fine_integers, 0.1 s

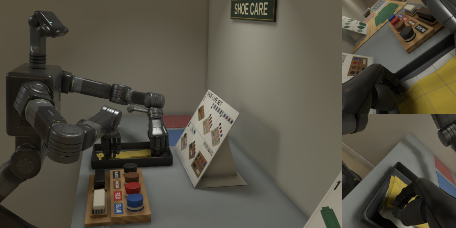R 289 -127 34, 0 3 -100, -3 100 3, 1, tips 15 39 124, 21 54 125, 4 56 125, -12 50 122, -28 52 109. L 477 -122 36, 0 -1 -100, -2 100 -1, 0, tips 15 -41 124, 21 -56 126, 4 -55 125, -12 -50 122, -27 -52 109. Base. Camera 328 -1640 602, 14 96 -25, 99 -14 0
28865,-12675,3441,394,-31396,-481,56,1492,3947,12426,2132,5434,12519,435,5573,12482,-1243,4977,12182,-2800,5215,10943,47702,-12228,3611,-320,31404,-231,0,1514,-4132,12415,2133,-5589,12568,391,-5528,12497,-1247,-4992,12158,-2734,-5244,10911,0,0,0

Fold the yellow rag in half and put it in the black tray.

28846,-12686,3448,395,-31397,-489,276,1492,3747,12426,2132,5634,12519,435,5873,12482,-1243,5377,12182,-2800,5515,10943,47712,-12258,3691,-322,31407,-225,283,1514,-3732,12515,2133,-5789,12567,391,-5728,12597,-1247,-5392,12158,-2834,-5644,11011,2,0,3
